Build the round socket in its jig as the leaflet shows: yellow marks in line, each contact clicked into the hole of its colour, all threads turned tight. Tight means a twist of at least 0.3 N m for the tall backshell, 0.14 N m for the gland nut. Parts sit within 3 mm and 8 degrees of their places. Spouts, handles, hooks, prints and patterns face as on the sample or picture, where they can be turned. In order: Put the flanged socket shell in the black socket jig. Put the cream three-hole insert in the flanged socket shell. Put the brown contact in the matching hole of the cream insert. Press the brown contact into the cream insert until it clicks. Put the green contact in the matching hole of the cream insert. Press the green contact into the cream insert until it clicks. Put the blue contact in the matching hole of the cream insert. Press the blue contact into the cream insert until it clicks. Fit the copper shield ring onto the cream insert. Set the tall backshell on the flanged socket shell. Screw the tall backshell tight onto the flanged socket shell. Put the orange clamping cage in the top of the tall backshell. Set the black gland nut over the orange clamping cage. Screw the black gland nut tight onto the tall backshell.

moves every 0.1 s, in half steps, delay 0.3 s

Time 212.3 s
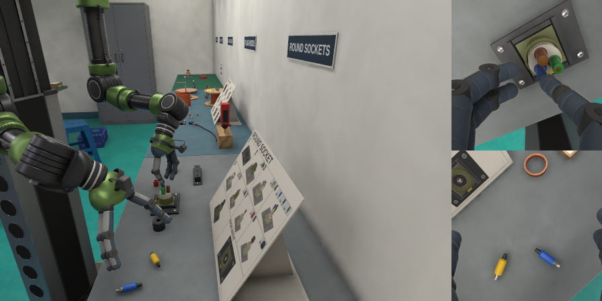C522 R459596366551583476448506415126t500425646i512574647m488574647e356544420 L452609460500600500454500411018t500520648i512484647m488485647e388544521

R510506492503512503500t500512500i500488500m500488500 L500472502
R522512485509522504500t500511500i500489500m500489500 L499448506
R533516477514532503500t500510499i500490499m500490499 L501426513499496498500
R540520471518540501500t500511500i500489500m500489500 L507404529499492498500
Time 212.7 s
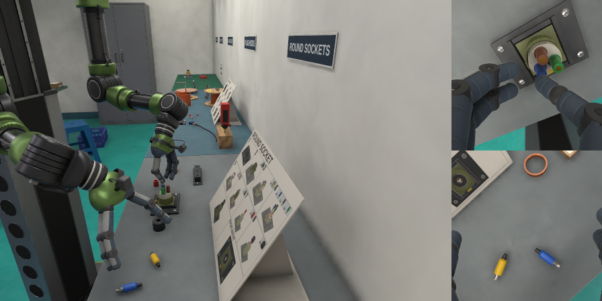C522 R460596366550583475447506415122t500429646i512569647m488569647e356544419 L453608460500600500454500411015t500517646i512484647m488485647e387544521

R546518466522542495500t500511500i500489500m500489500 L515390547497486495500
R548518465523544489500t500512500i500488500m500488500 L522390569496480493500
R548514465524544487500t500503500i500498500m500498500 L525398589494476490500
R548514465524544487500t500514500i500489500m500489500 L529412606495470488500
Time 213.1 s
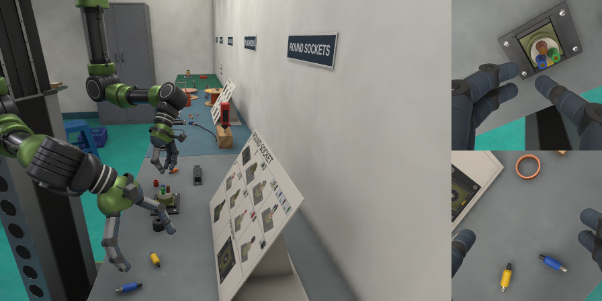C522 R464599363545585473436510424098t500442646i512557647m488557647e359544416 L453599462501600499455500411015t500517646i512484647m488485647e386544522

R546512466525544490500t500501500i500499500m500499500 L532424618495466486500
R543512468524544494500t500513499i500490500m500490500 L532438626496464484500
R543512470523544498500t500498500i500501500m500501500 L533450630496462483500
R540514471524544504500t500498500i500501500m500501500 L532460634496462483500
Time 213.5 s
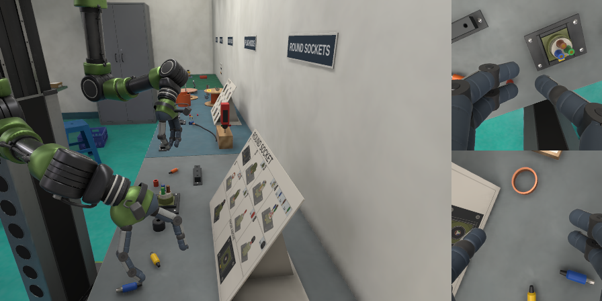C522 R473602356543587475419525447073t500455646i512545647m488545647e366544411 L458580476507600496469498405015t500517646i512484647m488485647e379544523

R540514473523544508500t500495500 L531468636497460481500
R537516474524544512500 L529474639499458481500
R535516476523542516500 L526478641499458479500
R533518475524540519500 L524480642501458480500
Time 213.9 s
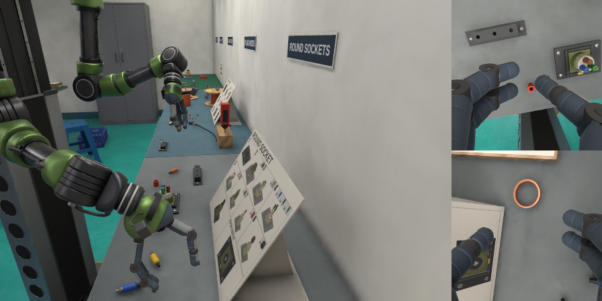C522 R479604352539589476410530469069t500457646i512543647m488543647e371544407 L463573494515599495486497401015t500517646i512484647m488485647e374543520

R531520477525538523500 L522482642501458480500
R530526479527536525500 L519484643503458480500
R528532480528534528500 L517486643505458481500
R525544482526530527500 L515486644505458479500
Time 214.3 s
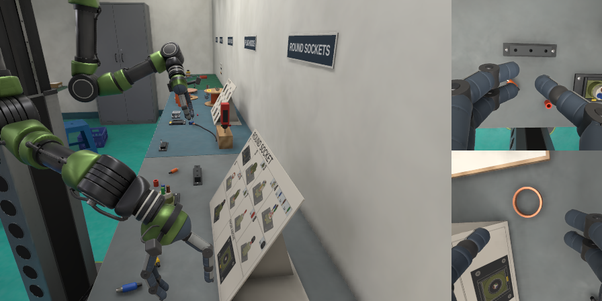C522 R485608347524595482403524497073t500455646i512544647m488544647e384542400 L468568519528596498511495401015t500517646i512484647m488485647e373542512

R523552483525526525500 L513486644507456479500
R515550489518518519500 L511484645507456479500
R508542494 L509482645509456482500
R500526498505504505500 L505478644511458482500
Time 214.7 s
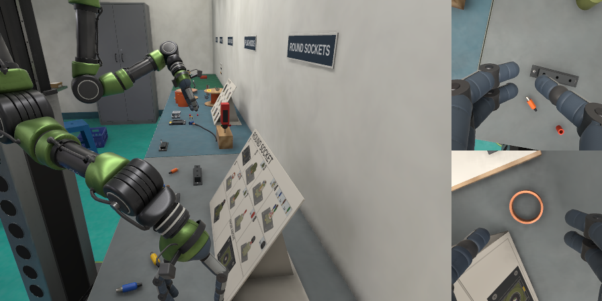C522 R489613345509599492402510515073t500455646i512544647m488544647e394538394 L471566538536593506529494405015t500517646i512484647m488485647e376543510

L501474641511458482500
L500472628510462484500
R498500501 L499472609510466486500
L498476582509474490500
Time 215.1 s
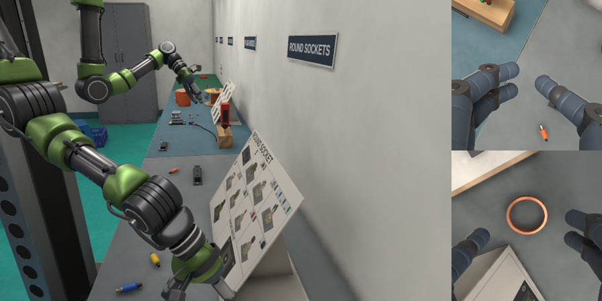C522 R491620343500600500403500524073t500455646i512544647m488544647e405532388 L473563564543588520553493415015t500517646i512484647m488485647e383544510

L498480557506482493500
L498488532
hold
hold
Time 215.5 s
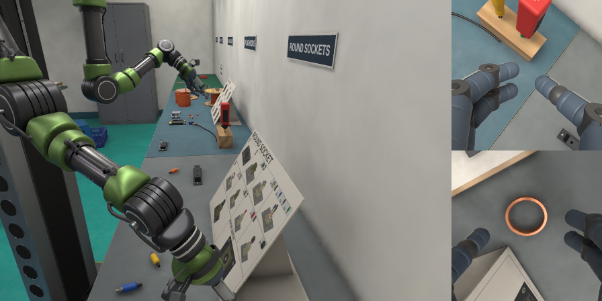C522 R491621343500600500403500524073t500455646i512544647m488544647e405532388 L473559580545584531565493425015t500517646i512484647m488485647e386544513

L497498503
hold
hold
R498506500t500505500i500495500m500495500
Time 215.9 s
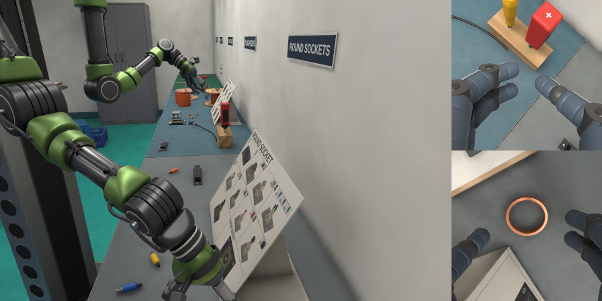C522 R491621343500600500403500524073t500455646i512544647m488544647e405532388 L473557584545583534568493427015t500517646i512484647m488485647e388544514

R498514500
R499528498t500505500
R500538498t500505500i500495500m500495500
R500538498t500505500i500495500m500495500
R498530500t500505500i500495500m500495500
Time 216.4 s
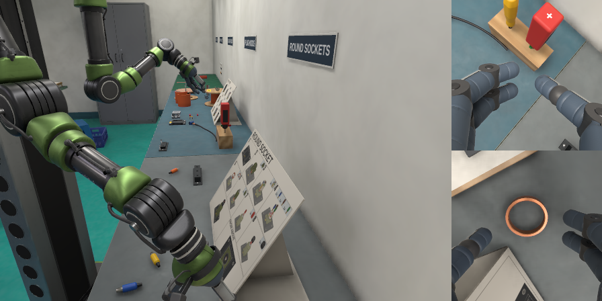C522 R491622343500600500403500524065t500458646i512541647m488541647e406532387 L473557584545583534568493427015t500517646i512484647m488485647e388544514

R498518500t500505500i500495500m500495500
Rt500505500i500495500m500495500
Rt500505500i500495500m500495500
Rt500505500i500494500m500494500
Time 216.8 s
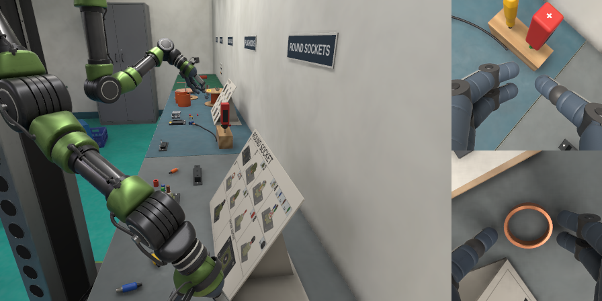C522 R492627343500600500403500524056t500463646i512536647m488536647e409529385 L473557584545583534568493427015t500517646i512484647m488485647e388544514

Rt500505500i500494500m500494500
Rt500501500i500494500m500494500
Rt500503499i500497499m500497499
R498498501t500507498i500495498m500495498
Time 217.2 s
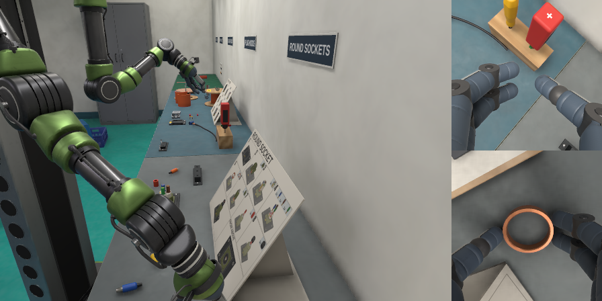C522 R491629343500600500403500524044t500469646i512531647m488531647e410528385 L473557584545583534568493427015t500517646i512484647m488485647e388544514

R498488501t500511497i500494498m500494498
R497474503
R494450517500496500500i500493499m500493499
R486430538500492500500t500509498
R474418568500486500500
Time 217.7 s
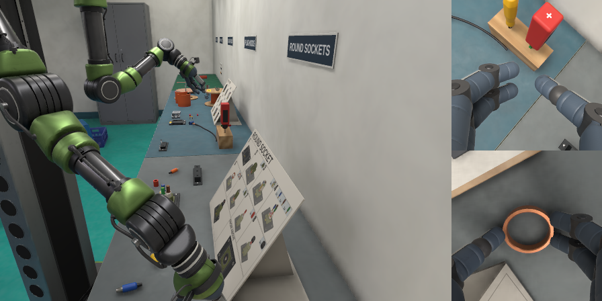C522 R491627343500600500403500524042t500471645i512530646m488530646e409529386 L473557584545583534568493427015t500517646i512484647m488485647e388544514

R464418594500480500500
R456428617500474500500
R453438628500472500500
R451450634500470500500
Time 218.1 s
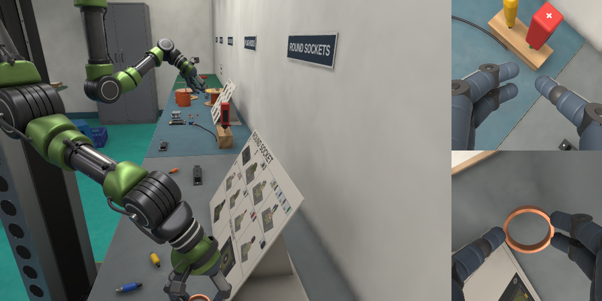C522 R489616351500600500402500517042t500471645i512530647m488530647e398537394 L473557584545583534568493427015t500517646i512484647m488485647e388544514

R451458636500470502500
R448466638500468500500
R448470639502468500500
R448474641502468500500
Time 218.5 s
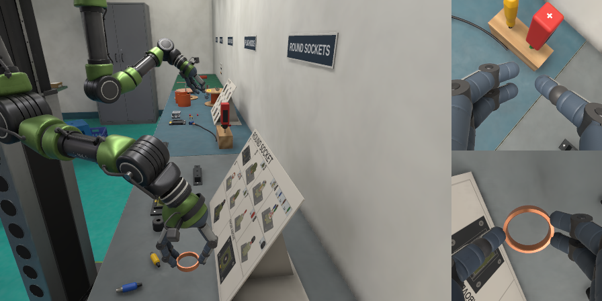C522 R481607372500600499400500502042t500471645i512530647m488530647e384542404 L473557584545583534568493427015t500517646i512484647m488485647e388544514

R449478642502468500500
R449482642502468500500
R448486641502468500500
R448490641502468500500
